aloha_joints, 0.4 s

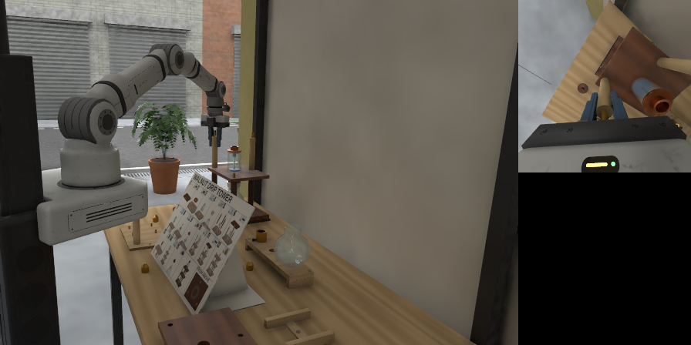R joints -16 60 52 0 68 2, 757 195 1012, 0 0 -100, 23 -97 0, 23. Torso joints 599. Base. Camera -561 -984 1293, 79 57 -22, 59 -81 3
[-0.272, 1.048, 0.899, 0.001, 1.193, 0.037, 0.21, 0.599, 0.000, 0.000, 0.000]

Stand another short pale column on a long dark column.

[-0.272, 1.048, 0.899, 0.001, 1.193, 0.037, 0.37, 0.599, 0.000, 0.000, 0.000]
